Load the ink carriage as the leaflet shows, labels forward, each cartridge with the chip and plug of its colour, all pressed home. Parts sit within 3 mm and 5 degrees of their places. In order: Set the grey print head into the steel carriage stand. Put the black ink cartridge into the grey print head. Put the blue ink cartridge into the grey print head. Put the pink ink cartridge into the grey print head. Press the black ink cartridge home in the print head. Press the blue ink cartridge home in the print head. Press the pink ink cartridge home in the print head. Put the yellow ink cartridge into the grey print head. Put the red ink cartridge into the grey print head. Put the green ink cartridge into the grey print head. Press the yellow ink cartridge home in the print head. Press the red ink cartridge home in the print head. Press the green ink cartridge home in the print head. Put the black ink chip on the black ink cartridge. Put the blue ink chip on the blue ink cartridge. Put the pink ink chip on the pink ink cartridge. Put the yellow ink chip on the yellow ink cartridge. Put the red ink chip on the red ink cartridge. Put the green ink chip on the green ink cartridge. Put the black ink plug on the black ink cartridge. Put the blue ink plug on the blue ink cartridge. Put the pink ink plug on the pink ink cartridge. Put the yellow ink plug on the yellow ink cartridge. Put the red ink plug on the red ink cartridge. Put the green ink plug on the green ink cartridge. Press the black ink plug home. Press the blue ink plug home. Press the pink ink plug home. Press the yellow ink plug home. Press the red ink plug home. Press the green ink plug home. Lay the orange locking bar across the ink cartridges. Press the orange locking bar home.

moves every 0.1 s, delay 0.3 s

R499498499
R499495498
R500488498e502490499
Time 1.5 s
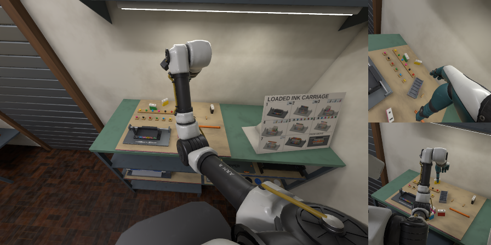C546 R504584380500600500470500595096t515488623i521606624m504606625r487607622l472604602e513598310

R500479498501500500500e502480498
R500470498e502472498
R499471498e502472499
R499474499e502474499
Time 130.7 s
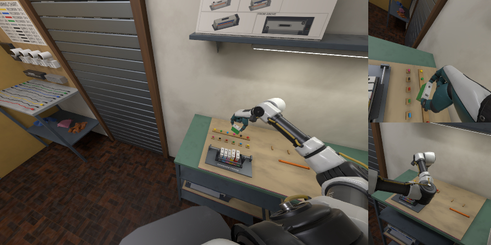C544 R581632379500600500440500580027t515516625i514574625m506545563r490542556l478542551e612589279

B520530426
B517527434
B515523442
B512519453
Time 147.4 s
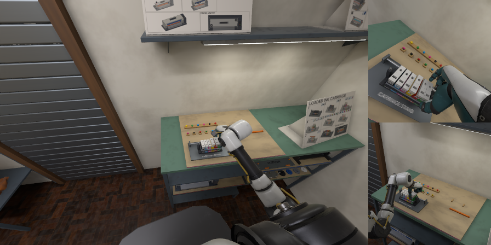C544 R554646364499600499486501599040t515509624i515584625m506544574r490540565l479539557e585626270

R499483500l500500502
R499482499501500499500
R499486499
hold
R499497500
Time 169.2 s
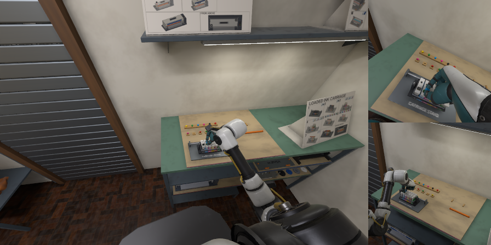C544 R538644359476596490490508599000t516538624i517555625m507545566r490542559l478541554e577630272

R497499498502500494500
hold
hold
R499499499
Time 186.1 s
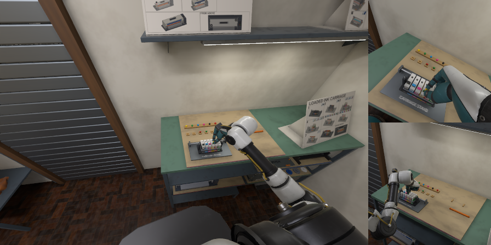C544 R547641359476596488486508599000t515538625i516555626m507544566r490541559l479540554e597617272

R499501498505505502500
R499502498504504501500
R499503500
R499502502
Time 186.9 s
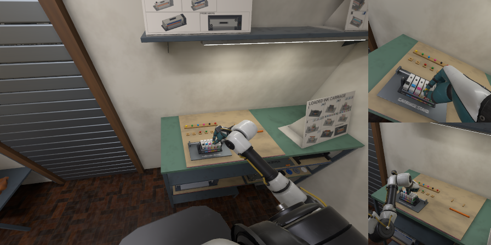C544 R547642360474596494490503599000t515538625i516555626m507544566r490541559l479540554e597618269

R498500499504501494500
R494500496507501487500
R492500495508501483500
R493500496505501487500
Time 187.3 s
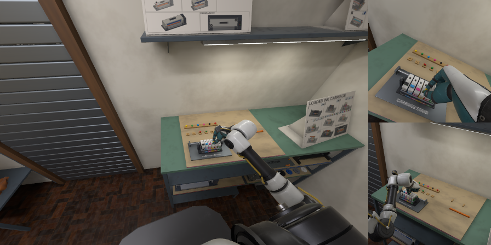C544 R547643360477597496491502600000t516538625i516555626m507544566r490541559l479540554e594620269

hold
hold
R500499500
R499499499501500500500
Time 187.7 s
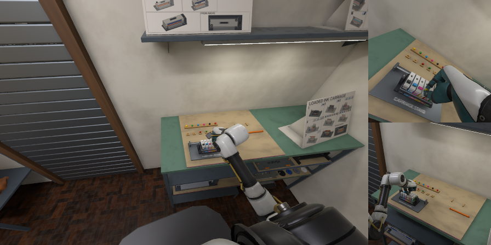C544 R546643359493600503492496600000t515538625i516555626m507544566r490541559l479540554e579631266

R497499499502500498500
R497501498502500496500
R497501499501500496500
R498501499501500497500
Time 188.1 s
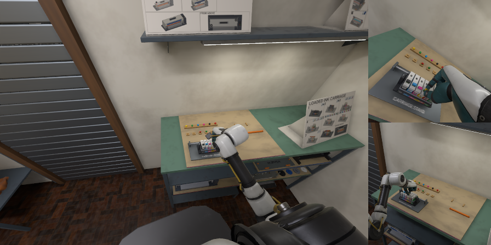C544 R546644359494600504492495600000t515538625i516555626m507544566r490541559l479540554e577631266

hold
hold
hold
R499499500t500504499i501496499
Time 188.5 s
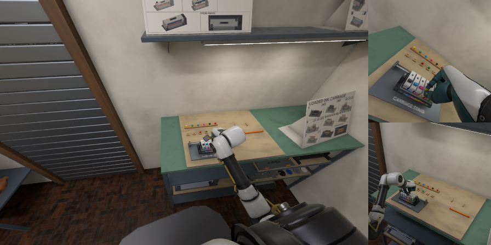C544 R546644359498600506492494599000t515538625i516555626m507544566r490541559l479540554e572634264

Rt500499500i500499500
Rt500498500i500502500
Rt500496500i499504500
Rt500491499i499510499m500500502r500500502l500500501
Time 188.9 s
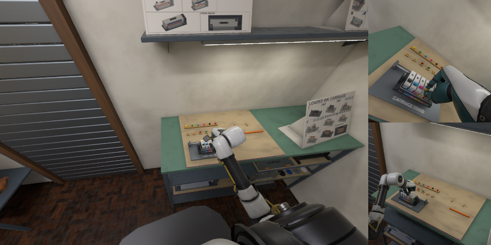C544 R546644359498600506492494599000t515538625i516555626m507544566r490541559l479540554e572634265

Rt500489499i499512499m500501503r500499504l500499503
Rt500493499i499508499m500501504r500499504l500499504
Rm499501503r500500504l501499504
Rr500500502l500500502
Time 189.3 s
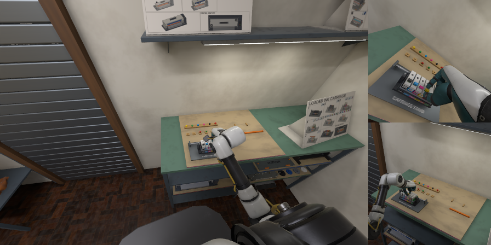C544 R546645359498600506492494599009t515529625i515564626m507544568r490541561l478540555e572634264

Rm500500502r500500502l500500502
Rm500500502
hold
Rm500500502l501500500
hold
R499494500m500499501
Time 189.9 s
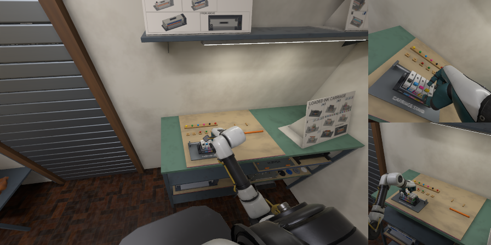C544 R546644359498600506492494599015t515526624i515567625m506545573r490540566l479539560e572634264

R498485501m500499501
R494482512500499500500
R488486530499499499500
R482495549498498499500
R476501563497498499500
R475514566497498499500
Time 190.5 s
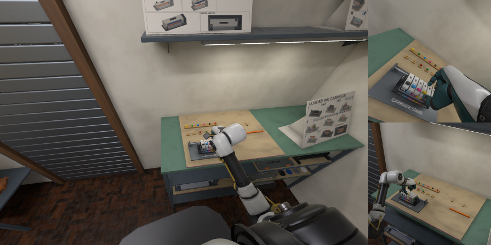C544 R545640363498600506491494599014t515526624i515567625m506544574r490540566l479539560e567633273

R477531559498498499500
R483541544499498499500
R490537524500499499500
R496525508
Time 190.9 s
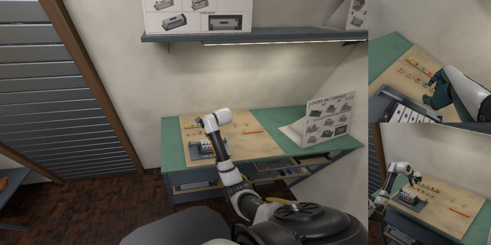C544 R536643386499600501488499599014t515526624i515567625m506544574r490540566l479539560e548628292

R499511501
R500502499
hold
hold
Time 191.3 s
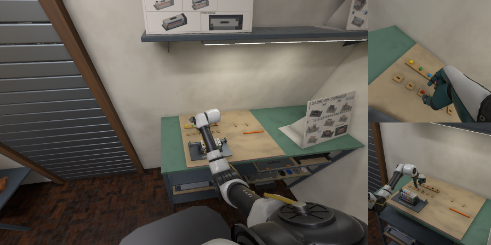C544 R533657396500600500486500599014t515526624i515567625m506544574r490540566l479539560e544626295

R500506498t500504500i500496500
R500511498500499500500
R500511498t500504500i501495500
R500506499t500504500i501495500
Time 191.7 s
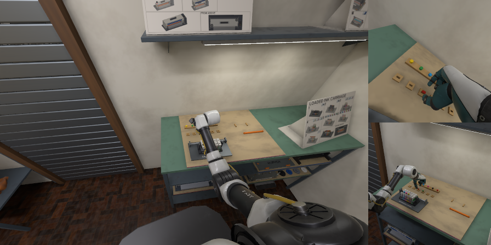C544 R533657396500600500487500599014t515526624i515567625m506544574r490540566l479539560e544626295

hold
Rt500503500i500496500
Rt500504500i500496500
Ri500495500
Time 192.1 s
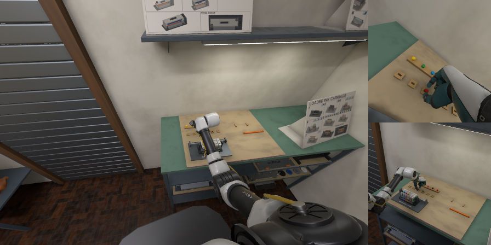C544 R533662396500600500486500599005t515532624i516561625m506544574r490540566l479539560e544627294

Rt500504500i501495500
Rt500504500i501495500
Rt500502500
R499496498t500503499i500496498m500500499r500500499l500500499
